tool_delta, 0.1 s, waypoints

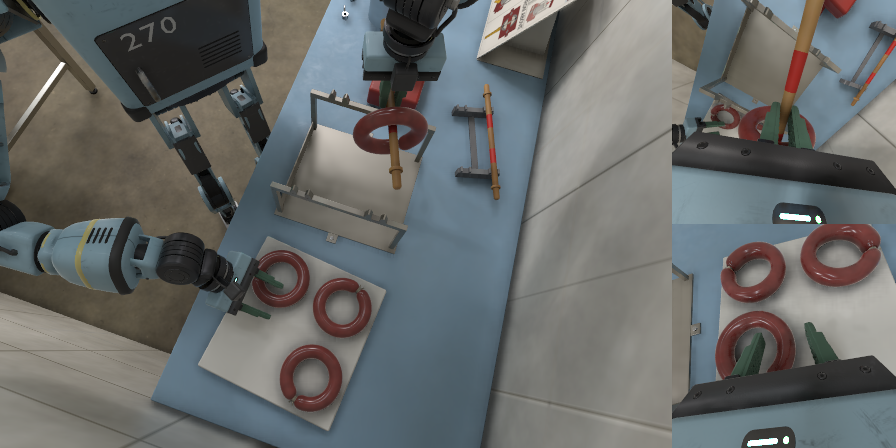R -104 799 101, 67 70 -24, -35 1 -94, 56. L 113 528 400, 0 100 1, 100 0 2, 13. Base. Camera 851, 4 95 32, 100 -4 0

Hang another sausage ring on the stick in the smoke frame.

R492500508500499502500 L500499499500499492487 B500500500
